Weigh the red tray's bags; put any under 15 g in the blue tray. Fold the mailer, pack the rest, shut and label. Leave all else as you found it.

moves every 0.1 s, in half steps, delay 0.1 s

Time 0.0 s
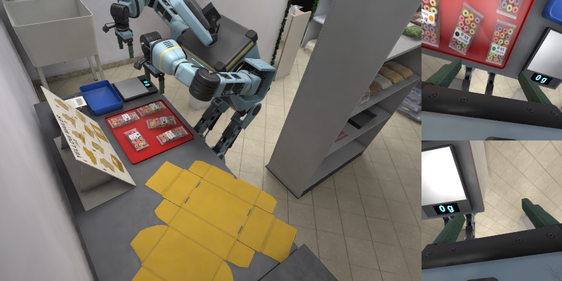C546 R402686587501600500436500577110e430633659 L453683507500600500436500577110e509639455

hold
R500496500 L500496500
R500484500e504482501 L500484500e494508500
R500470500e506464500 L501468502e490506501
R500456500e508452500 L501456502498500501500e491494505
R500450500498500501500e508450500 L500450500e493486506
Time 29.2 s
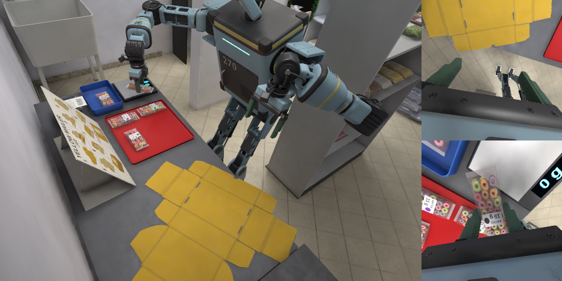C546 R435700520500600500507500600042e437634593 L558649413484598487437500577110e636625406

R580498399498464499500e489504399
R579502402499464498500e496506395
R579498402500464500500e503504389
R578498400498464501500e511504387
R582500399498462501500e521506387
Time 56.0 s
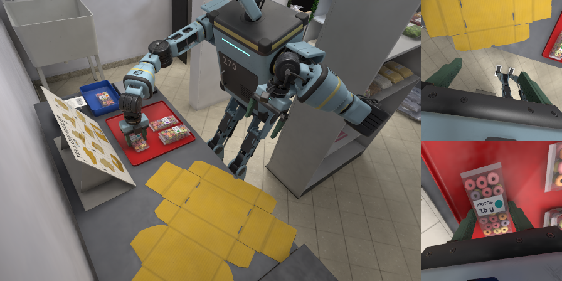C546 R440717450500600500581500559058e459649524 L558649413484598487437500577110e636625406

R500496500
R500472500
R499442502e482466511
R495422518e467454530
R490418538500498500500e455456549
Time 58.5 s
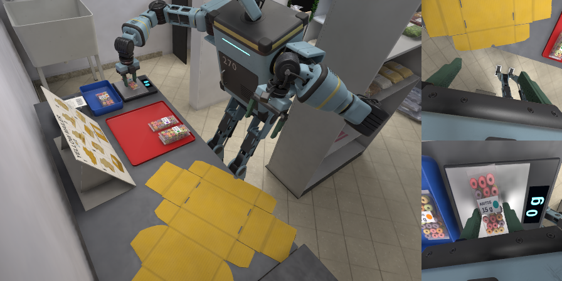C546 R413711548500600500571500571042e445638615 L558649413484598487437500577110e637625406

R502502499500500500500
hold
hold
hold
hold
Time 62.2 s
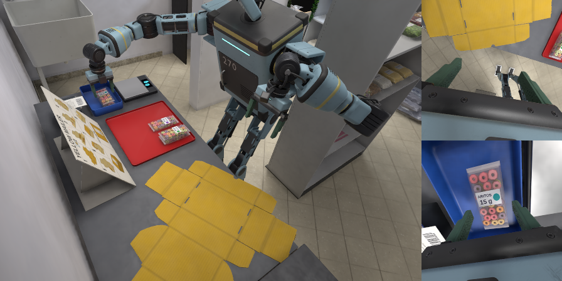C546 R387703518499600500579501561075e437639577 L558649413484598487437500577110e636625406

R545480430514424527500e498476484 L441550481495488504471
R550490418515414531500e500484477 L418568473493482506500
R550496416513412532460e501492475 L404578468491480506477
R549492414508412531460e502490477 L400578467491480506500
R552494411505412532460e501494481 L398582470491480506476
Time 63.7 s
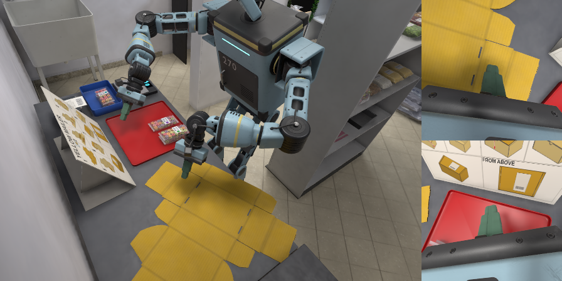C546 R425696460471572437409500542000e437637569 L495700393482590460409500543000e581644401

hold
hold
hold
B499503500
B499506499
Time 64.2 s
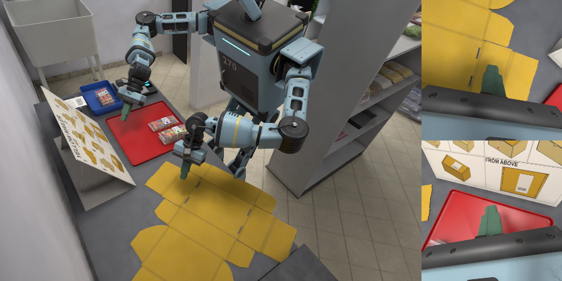C546 R425696460471572437409500542000e437637569 L495700393481590460410500543000e581644401

B498509499
B497512499
B496516499
B496519498
L501500498 B495522498
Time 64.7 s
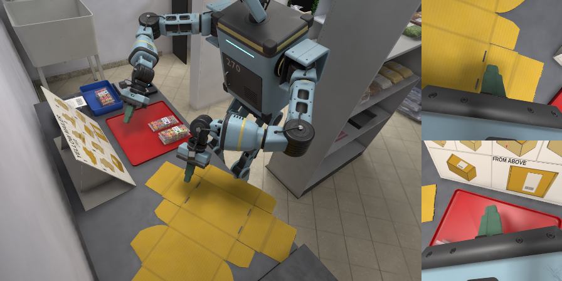C546 R431695456470572437410500543000e443637565 L500700388481590460410500543000e586644396

B495524498
B494527498
B494529497
B493531497
B493533497
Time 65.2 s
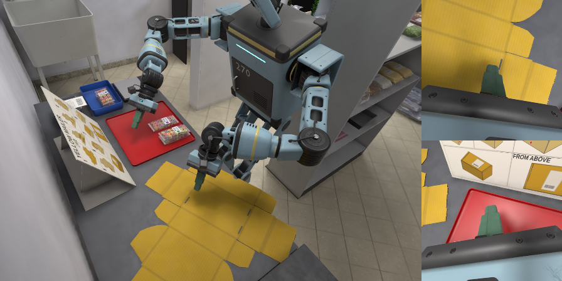C546 R441695449470572437410500543000e452637559 L509700380481590461410500544000e594644389

B492535497
B492537497
B491538496
B491539496
B491539496
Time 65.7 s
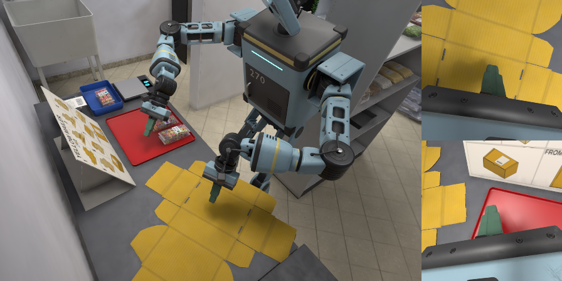C546 R457695437469572438411500545000e472637546 L525700368480590461411500545000e611644374

B492539497
B491540497
B491540496
B491540496
B492538497
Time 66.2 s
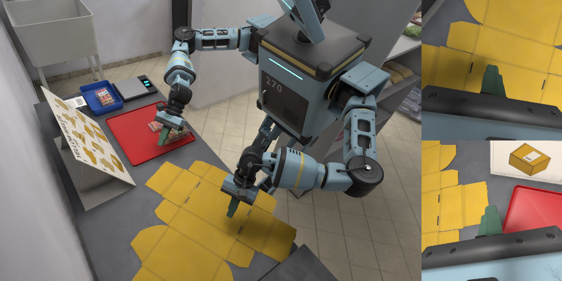C546 R473695425468572438411500546000e489637534 L540700355480590461411500546000e626644359

B492537497
B492536496
B492535496
B493533497
B493531498
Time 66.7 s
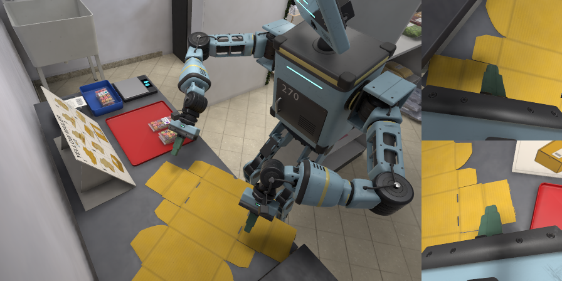C546 R487695414467572438412500547000e504637523 L553700343479590461412500547000e639644346

B493529498
B494526497
B495524497
B495522498
B496519499
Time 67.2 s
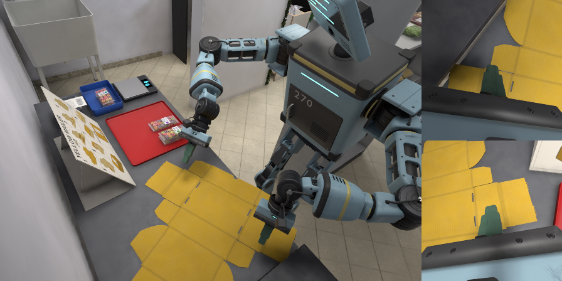C546 R497695406467572439412500548000e515637514 L562700334479590462412500548000e649644337

B497515499
B497512499
B498509499
B499506499
hold
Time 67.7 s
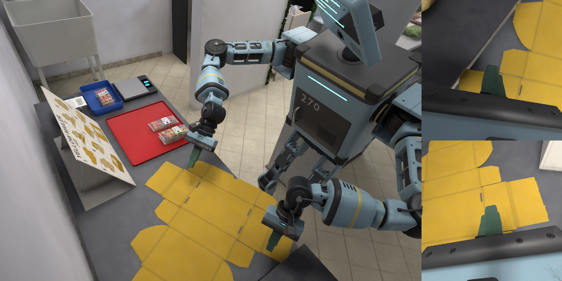C546 R501695402467572439412500548000e520637511 L566700330479590462413500548000e653644333

hold
hold
hold
hold
hold
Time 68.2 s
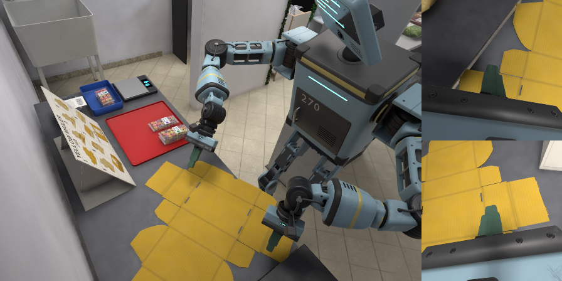C546 R501695402467572439412500548000e520637511 L566700330479590462413500548000e653644333

R482510488 L491524506
R462520475 L483550513500502500500
R444532461 L483566513
R429538453 L487564506
R424542448498502501500e514522424 L493554504
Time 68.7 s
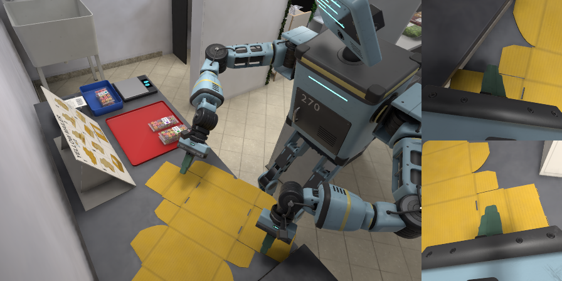C546 R490702394467572439412500548000e521640501 L563713332479590462413500549000e649650335

R424542448 L498534501
R432538454 L500516500
R442532462
R453534471501502502500
R473544485
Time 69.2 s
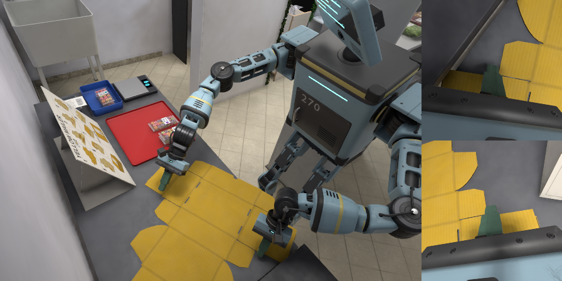C546 R473711383466571439413501549000e529650480 L563717332478590462413500549000e649653336

R490546492
R496536499
R498522501
hold
L500504500
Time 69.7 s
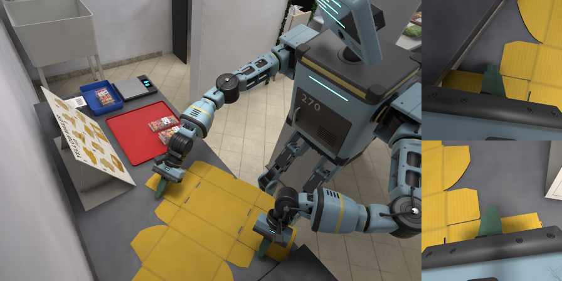C546 R472718382465570438413500549000e534655475 L563717333478590462413500549000e649653336

hold
hold
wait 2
L495498497
hold
L496500499
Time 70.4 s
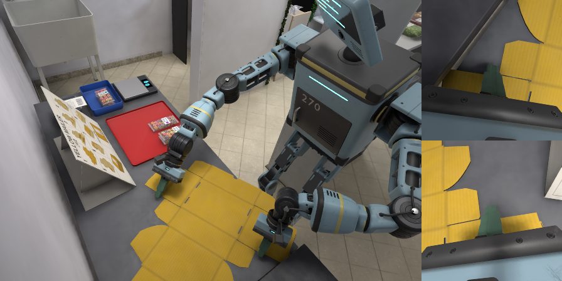C546 R472718382465570438413500549000e534655475 L563717333478590462413500549000e648653336

hold
hold
L498504499
L498506499
L498506499
hold
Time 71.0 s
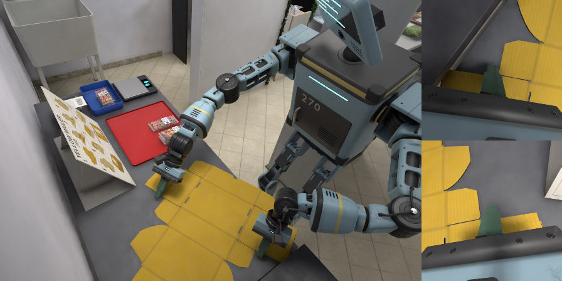C546 R472718382465570438413500549000e534655475 L563718333478590462413500549000e648653336

hold
hold
L498504499
L498506499
L498506499
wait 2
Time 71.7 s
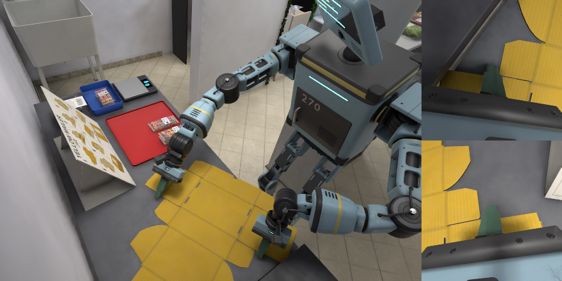C546 R472718382465570438413500549000e534655475 L563719332478590462413500549000e648654337

hold
L500504500
L500508500
hold
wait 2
R494510508 L489504505e486494504
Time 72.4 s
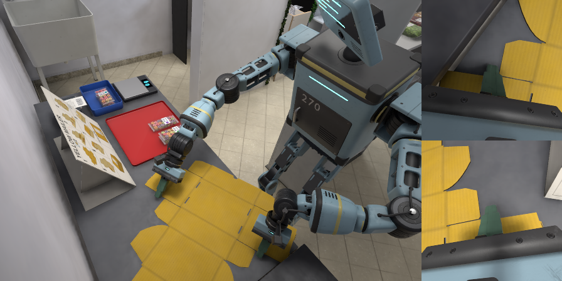C546 R472718382465570438413500549000e534655475 L563719333478590462413500549000e648654337

R487508514 L478504510
R481506520502500499500 L469502515
R477504523 L467502517
L467502517
R492502508 L472500518
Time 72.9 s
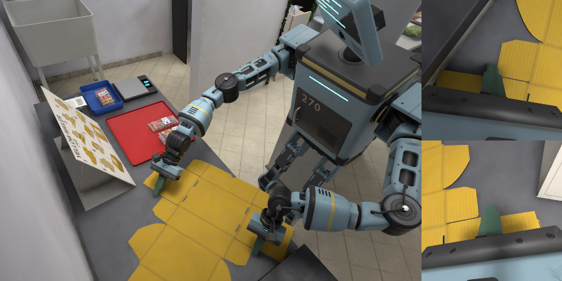C546 R469717385466571438413500549000e533656477 L557719336479590462413500549000e642653339

R501502510 L492500515
R507502519 L510500514
R515502525e476480542 L516500514500502500500
R520502528504504499500e476476540 L511502511500504500500
R523504531505508496500e478474539 L506504507500508500500
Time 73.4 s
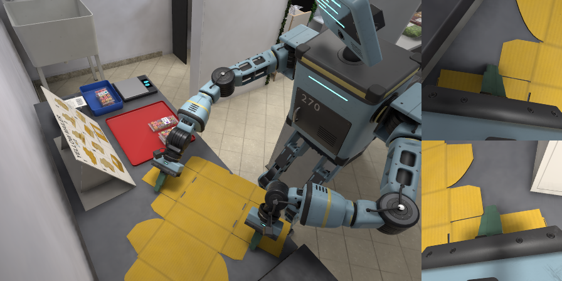C546 R471717390464571439414500550000e528652485 L558719339478590462414500551000e643654339

R528506534507510494500e479474539 L503504503500512500500
R534506542509512494500e482474542 L502502501500514500500
R540506549511516493500e484478546 L503502503500516500500
R543506552510518491500e486482547 L503502503500518500500
R546506556510518491500e487486545 L502502506502520499500
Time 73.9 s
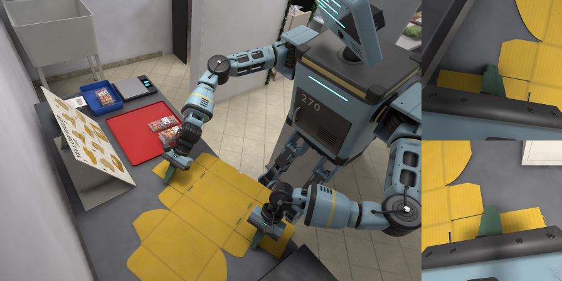C546 R480717401461577449421500561000e523645497 L559719340472590465421500562000e646653337

R549506557512518491500e491488542 L502502506501520498500
R548504555512520491500e494490537 L500502508499518498500
R550506553509520489500e495490535 L499502511500518500500
R547506551509518489500 L499502513500518500500
R544506548509516489500 L499502513500518500500
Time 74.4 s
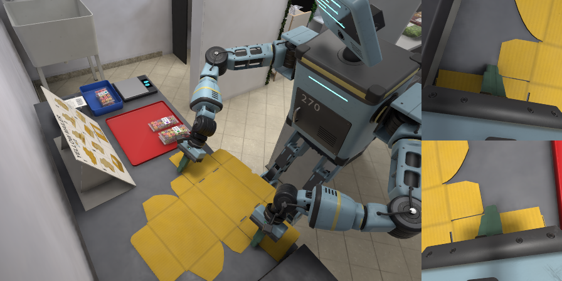C546 R492718416459583463433500574000e521642507 L559719342467590470433500574000e649653336

R543506542508514490500 L497502511502516499500
R536506534506512492500 L497502511502512499500
R531506529506510492500 L497502511500510500500
R525504522504508493500 L496502509501510502500
R519504516505506495500 L496502509502508501500
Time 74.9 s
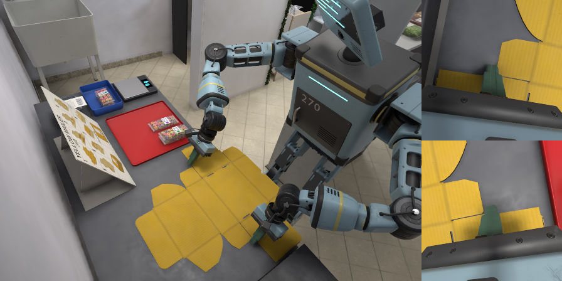C546 R501718425461587471441500581000e521642513 L558719344464590474442501582000e650652336

R511504509 L498502507
hold
hold
hold
R489500491508500490500e499488480 L488496495506500492500
R479496485515500479500 L479492485514500482500
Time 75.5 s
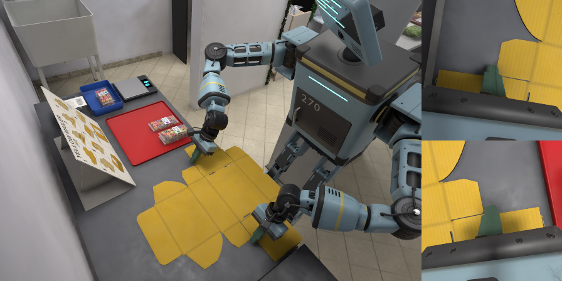C546 R502718426462589474443500582000e521641512 L558719344464590475444500583000e649652336

R472498483521500469500e503500449 L477494477521498471500
R475500484526500460500e509514435 L485498477525498462500
R484504486528500457500 L488498480527500462500
R489502489523498465500 L490500486523500469500
R494506493516498475500 L494504491515500479500
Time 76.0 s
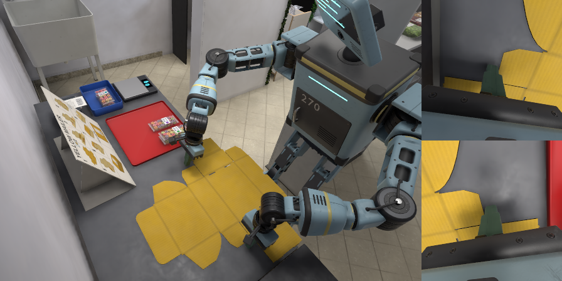C546 R496718422492600495443500582000e523643494 L554719339493600495443500582000e632649343

R498512494507500488500 L496512499508500490500
R504516493 L493516506
R511510487 L492510515
R512506482 L489504513
R509506487 L494502508
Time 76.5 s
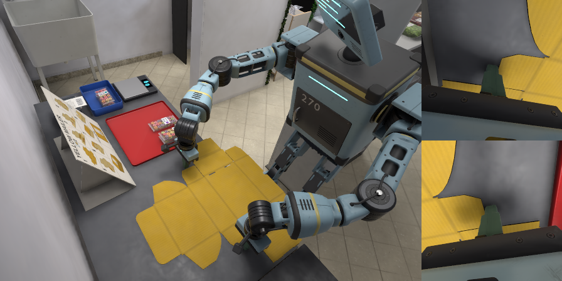C546 R497719420500600500442500582000e525645489 L552721340500600500443500582000e627650347

hold
hold
R507492488490500494500 L493488506508500506500
R507478488482500488500 L494474508518500512500e519488480
R508466485477498485500 L491462513521502517500e525486479
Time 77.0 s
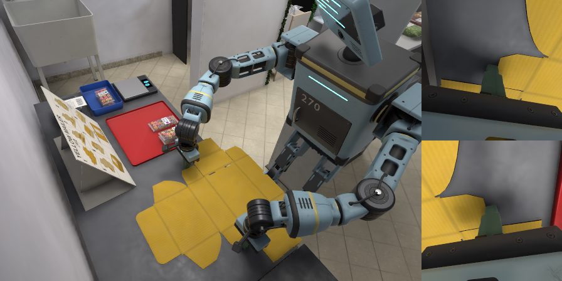C546 R497719420502600498443503582000e524645491 L552719340498600503443497582000e629649345

R512462484477498485500 L490462515521502515500e522492484
R514464482482500488500 L489466520518500512500
R515474479488500493500 L487474522512500507500
R516474475 L485474523
R515480479 L487482520503500503500
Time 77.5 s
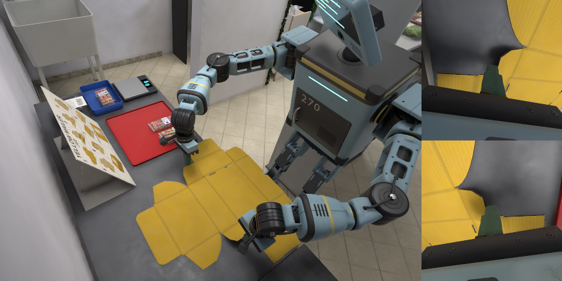C546 R499709417511598484444519580000e523643495 L550710343489598516444480581000e632647343

R500496500498498499500 L501498498
R485514523e496500518 L515512473
R477532531 L522530465
R480544526 L518544474
R494552510498500499500 L508552492502500499500
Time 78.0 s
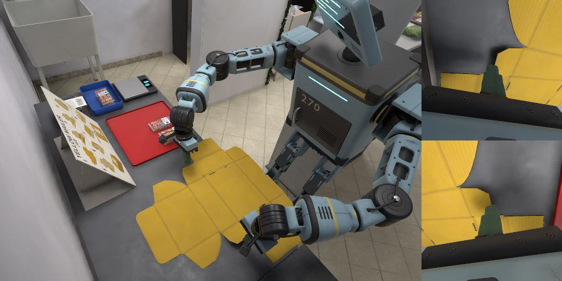C546 R497712420512598483443521580000e523645498 L552713340488598517444479580000e635650342

R504540493495502497500 L494540508505500503500
R515514477485500490500 L483516521515500510500
R521490471475500484500 L481490528524500518500
R523470469472500481500 L478470533528500519500
R530462459474500480500 L472462543528500517500
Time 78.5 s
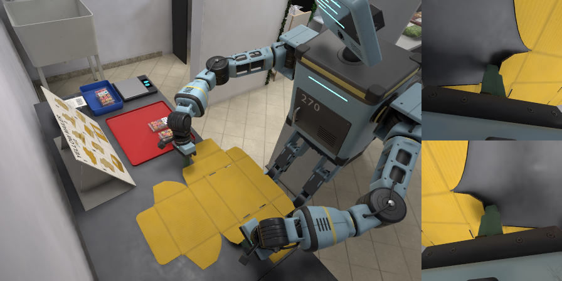C546 R498716417520593471446536577000e523650500 L550717343479593529447464577000e636654343

R536468449484500488500 L468468550518500512500
R537472444e501490475 L464472551e481490507
R542484441498498501500e505488464 L460484559e467488517
R542498441 L459496561
R537516446 L463514556
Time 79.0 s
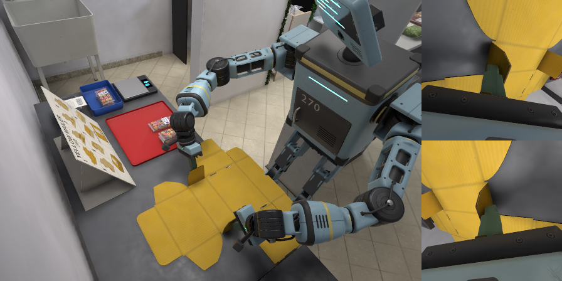C546 R509709403527588462449547572000e525649493 L541710357473588539450453572000e630654346

R533528454 L469528546
R524534466 L478536533
R515530479 L487532520498500499500
R500504500508502506500 L500502500490500494500
R488470518518500512500 L510470483485500490500
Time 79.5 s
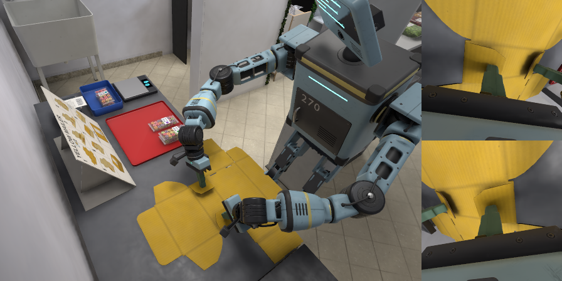C546 R515716394527589462449546572000e528652485 L534717366474589538449454573000e625656351

R476444534520500513500 L523444465482500486500
R470438543517500510500e482446519 L532438458482500488500
R466436549510500506500e480450534 L534436451490500492500
R466442551e484464542 L534444451497500497500e529464469
R472456541 L528456459
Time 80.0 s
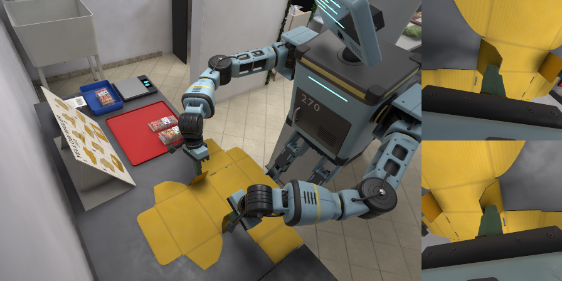C546 R508701404518595475445531578000e523640492 L541702356482595526446469578000e629645345

R480468526500500500500 L519468472
R492486515 L509486487
L501494496
hold
hold
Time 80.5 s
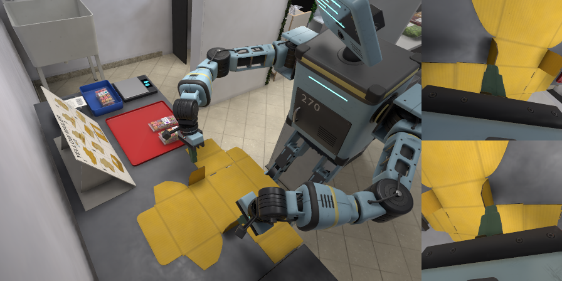C546 R504696409518595475445531578000e522638495 L545696351482595526446469578000e631643343

hold
hold
L502500501
hold
hold
L500502500
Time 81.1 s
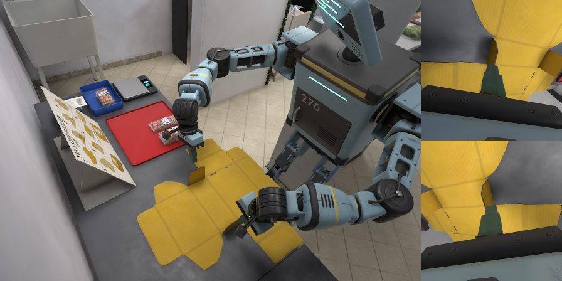C546 R504696409518595475445531578000e522638495 L545696351482595526446469578000e632643342

hold
hold
R525500493506484509517 L524508520494500502500
R552500486515466517540 L548516541488500503500
R573496478518456522540 L569524554485498504500
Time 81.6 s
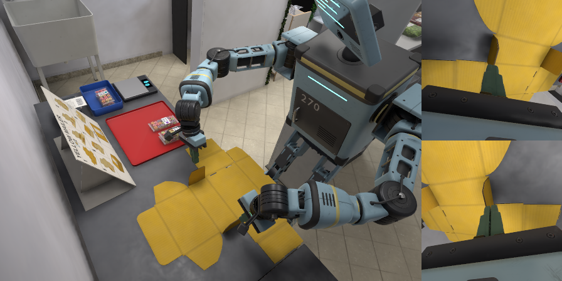C546 R509696408515597481434524572016e523636492 L550698355481596521446472579000e637644339

R577496477521452523540 L575526562483498505500
R581514478518448522539 L582530573483498505500e558504476
R584540481515446519535 L588530578481498505500e549502481
R575564488512452513500 L595532582479498506500
R558580492506464507500e513530474 L597534583478498504500
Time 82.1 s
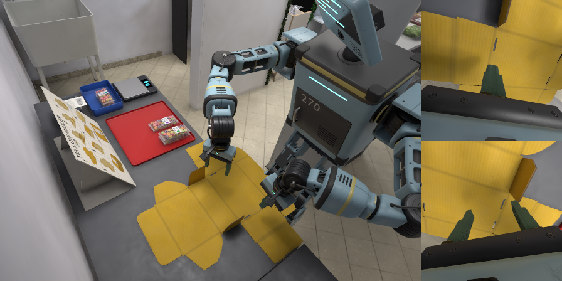C546 R531703403500600500407500536079e527636480 L572706375475597503445483582000e652647333

R534576497500480500500e509532487 L594532580478498504500
R515564500e507530494 L595532582477498506500
R502546501 L593532582477498506500
R500530500 L590534579477498506500
R500524500 L563554555475498515500
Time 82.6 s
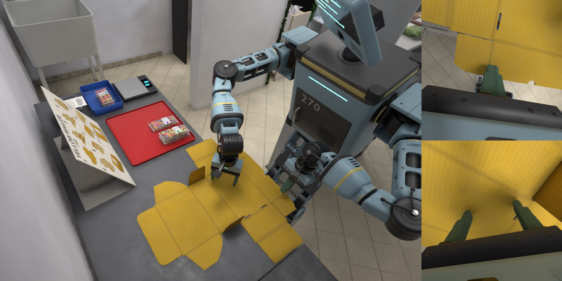C546 R535718403500600500404500527079e529643477 L597714396469594483444497583000e649657337

R499520498 L520578519474500528500e487568535
R500520500 L488572493479500529500e498546523
L467538478485500521500
L467496478499500502500
L480462487513500480500
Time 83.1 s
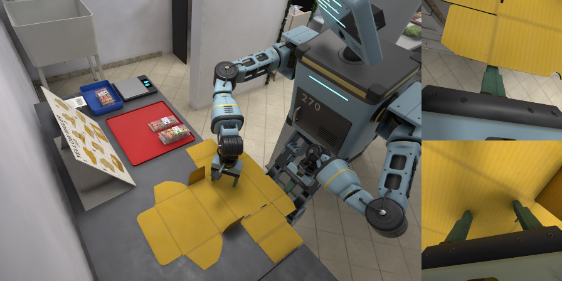C546 R535719403500600500404500527079e530643477 L596726397454583469444500583000e647666342

L487440491522500467500
R500520500 L482434488525500464500e491432475
L473438485525500464500
L461442479524500466500
L451450474521500471500
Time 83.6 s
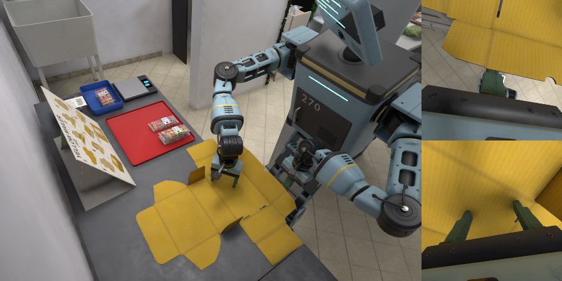C546 R535719403500600500404500529079e530644477 L592711394484598488444501583000e645651337

L446460469520500476500
L442472464516500481500
L439484461511500487500
L442500464506500492500
L449514466
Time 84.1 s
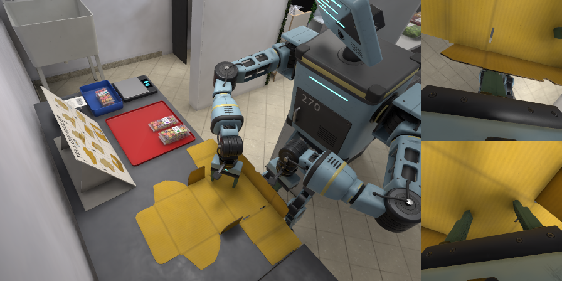C546 R535719403500600500404500529079e530644477 L578705385500600500444500583000e640647338

L478512479497500505500e498496501
L518502497491500513500
L551506503484500523500
L567522496478500533500
L567536480477500535500
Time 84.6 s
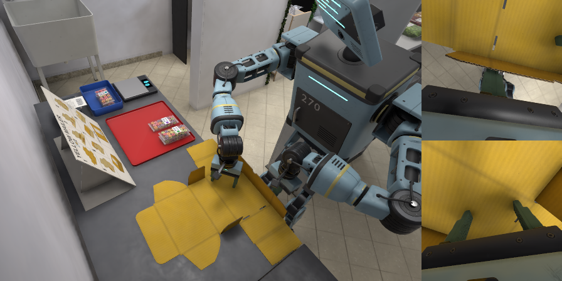C546 R535719403500600500404500529079e530644477 L585708383484598489444500583000e648648335

L555548466479500531500
L524540458489500522500
L488518458503502510500
L460504461512504505500
L445500472519506503500e505484496
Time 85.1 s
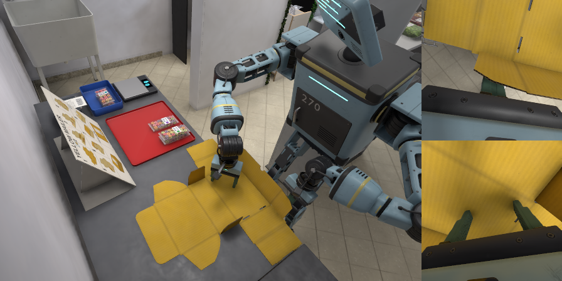C546 R535719403500600500404500529079e530644477 L588716374468593485446495584000e663651332

L439500488523506500500e484486500
L437498505523506494500
L444500522519504486500
L451498534516500483500
L465498547511498478500
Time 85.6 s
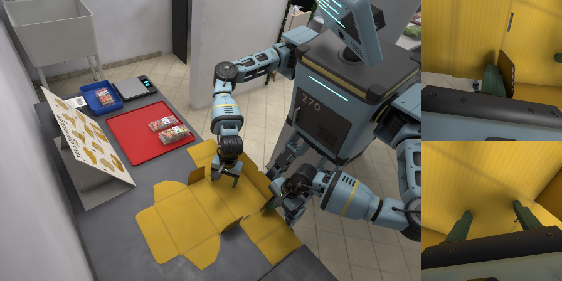C546 R535719403500600500404500529079e530644477 L574716376475597504448484584000e652649334

L477500554507498473500
L490500555502500477500
L502502547497500482500
L506502513497500497500
L498502463500500515510e538494479
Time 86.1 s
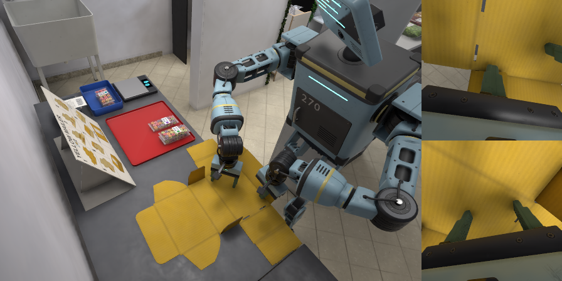C546 R535719403500600500404500529079e530644477 L572716387491599505445491583000e639650340

L506500432499500527507e573492463
L524498427492500531538
L521482449485500523500
L498456476482498509540
L478436496479496499540
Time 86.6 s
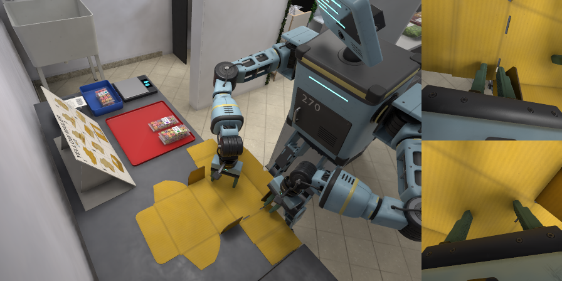C546 R535719403500600500404500528079e530644477 L575711373471596496447488584034e654647333

L470428504478494496540
L484468511481496499540
L512532520486498502540e484512509
L526574520493498504530e500534506
L520578513495498505500
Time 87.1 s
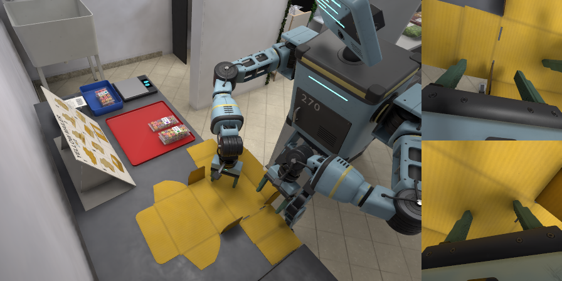C546 R535719403500600500404500528079e530644477 L574710377471594481444500583106e646646335

L496556495
L467526478
L450508468
L449514464
L454518467e482500509
